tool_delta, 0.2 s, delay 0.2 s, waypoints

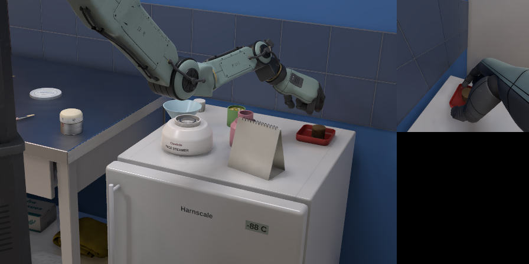R 333 634 1809, 20 81 55, 94 -1 -33, 37, tips 20 17 149, 20 95 150, 8 52 84, -13 50 74. Base. Camera 731, 1 37 93, 100 -3 0

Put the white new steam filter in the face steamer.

R535411484505499492502t500499500i500501500m500501505r500499505 B500500501
